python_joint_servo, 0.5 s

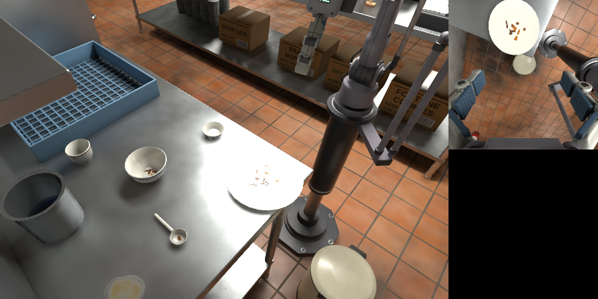R joints -46 4 63 -5 87 -110, 286 266 364, 9 -2 -100, -41 -91 -2, 106. Camera 459 767 655, -1 -67 -74, -100 3 -2
arm.servo_j([-0.798, 0.066, 1.108, -0.082, 1.522, -1.915])
arm.gripper.move(0.106)

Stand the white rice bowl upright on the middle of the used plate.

arm.servo_j([-0.755, 0.047, 1.208, -0.125, 1.464, -1.976])
